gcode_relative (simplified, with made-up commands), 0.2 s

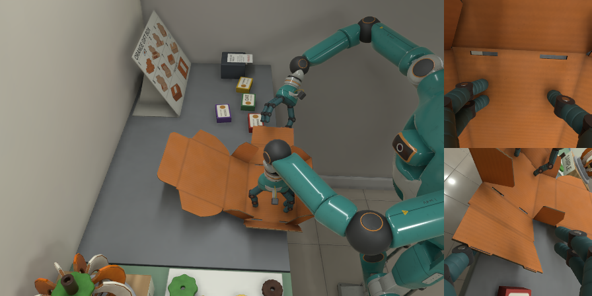R 496 -244 83, 34 72 -61, 73 21 66, 95, tips 0 -57 145, 12 55 147, -12 56 147. L 525 70 20, -2 -8 -100, 100 -6 -2, 75, tips 0 47 146, 12 -46 147, -12 -46 147. Base. Camera 639 808 920, 4 -74 -67, -100 -5 0

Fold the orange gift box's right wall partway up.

T1 G91 G1 X1.6 Y23.6 Z39.1 A0.0 B0.0 C0.0 S94.7
T2 G91 G1 X0.0 Y0.0 Z0.0 A0.0 B0.0 C0.0 S60.4
